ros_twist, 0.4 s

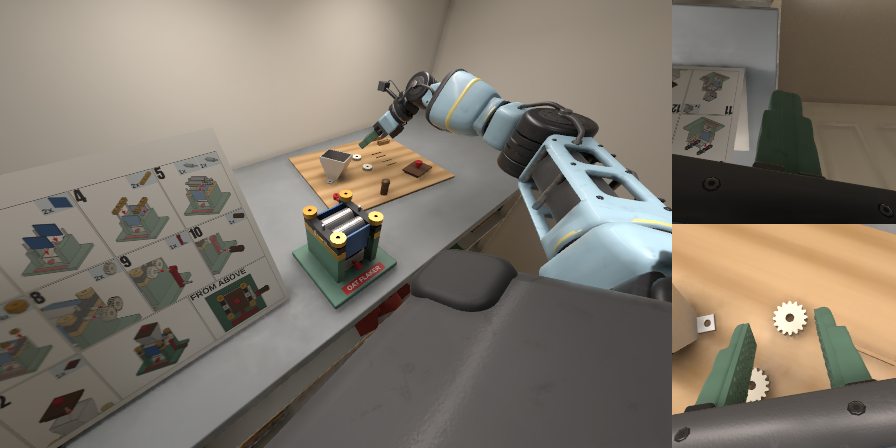R 650 -596 79, 62 26 -74, 38 -93 -1, 44. L 375 362 247, 0 0 -100, 26 97 0, 0. Base. Head -42 44. Camera 192 -55 386, 54 -48 -69, -67 -75 0

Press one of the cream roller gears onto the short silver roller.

right_twist: {linear: {x: 0.006, y: -0.001, z: -0.011}, angular: {x: 0.00, y: 0.00, z: 0.00}}
right_gripper: {position: 0.044}
left_twist: {linear: {x: 0.000, y: 0.000, z: 0.000}, angular: {x: 0.00, y: 0.00, z: 0.00}}
left_gripper: {position: 0.000}
cmd_vel: {linear: {x: 0.000, y: 0.000}, angular: {z: 0.000}}
head: {pan: 0.00, tilt: 0.00}
